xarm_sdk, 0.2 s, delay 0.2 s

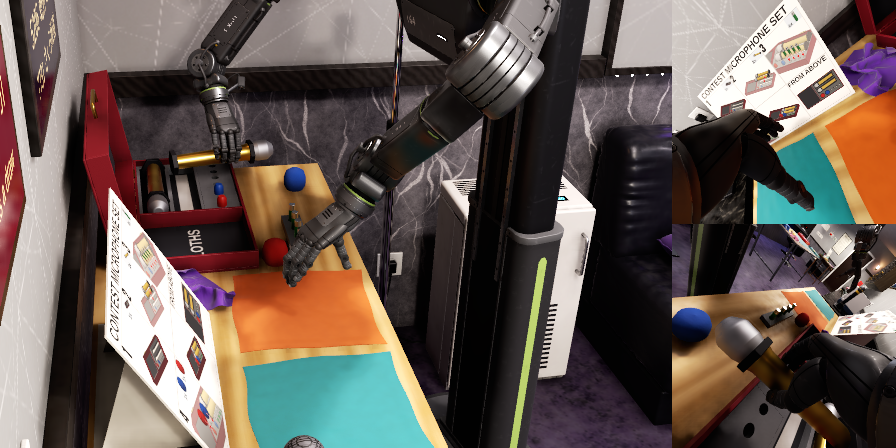R 367 -420 99, 0 0 -100, -7 100 0, 30, tips 13 18 104, 18 62 105, 3 61 105, -11 60 102, -23 58 92. L 416 225 177, 0 0 -100, -100 0 0, 81, tips 13 10 103, 18 -89 104, 3 -90 105, -11 -90 102, -24 -88 86. Base. Camera 883 1353 911, -35 -81 -47, -92 39 3
right.set_servo_cartesian([367.1, -419.8, 99.4, -179.7, -0.2, -176.1])
right.set_gripper_position(320)
right.move_thumb(13.1, 18.2, 104.3)
right.move_index(18.1, 61.6, 105.3)
right.move_middle(3.3, 60.7, 104.8)
right.move_ring(-10.8, 59.6, 102.3)
right.move_little(-23.3, 57.6, 92.0)
left.set_servo_cartesian([415.6, 225.2, 177.0, 179.9, 0.0, -90.0])
left.set_gripper_position(850)
left.move_thumb(12.7, 10.4, 103.3)
left.move_index(17.7, -89.1, 104.2)
left.move_middle(3.3, -89.6, 105.2)
left.move_ring(-10.5, -90.1, 102.1)
left.move_little(-23.7, -87.9, 85.7)
base.move(0.0, 0.0, 0.0)

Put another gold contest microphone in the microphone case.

right.set_servo_cartesian([385.3, -420.2, 100.3, -179.9, 0.4, -195.6])
right.set_gripper_position(162)
right.move_thumb(12.1, 48.2, 93.3)
right.move_index(17.4, 43.7, 100.3)
right.move_middle(3.6, 52.0, 102.0)
right.move_ring(-9.8, 54.0, 100.5)
right.move_little(-23.2, 57.1, 92.0)
left.set_servo_cartesian([415.7, 225.6, 177.0, 179.8, 0.0, -90.0])
